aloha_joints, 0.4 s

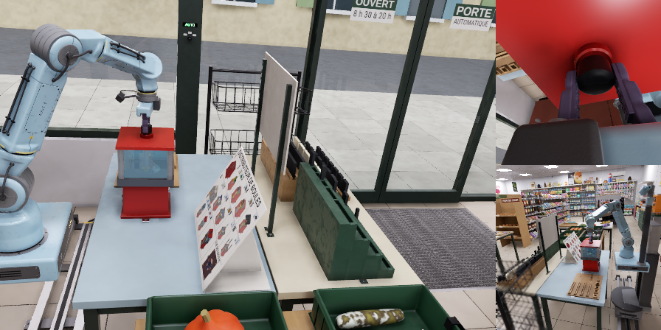R joints -2 18 40 100 -35 79 33, 434 251 1108, 0 0 -100, -16 -99 0, 35. Torso joints 504. Base. Camera 422 -1161 1625, 23 88 -42, 97 -22 9
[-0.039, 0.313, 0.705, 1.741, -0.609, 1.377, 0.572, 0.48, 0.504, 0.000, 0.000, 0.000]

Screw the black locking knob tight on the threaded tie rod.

[-0.149, 0.303, 0.524, 1.717, -0.556, 1.375, 1.365, 0.00, 0.504, 0.000, 0.000, 0.000]
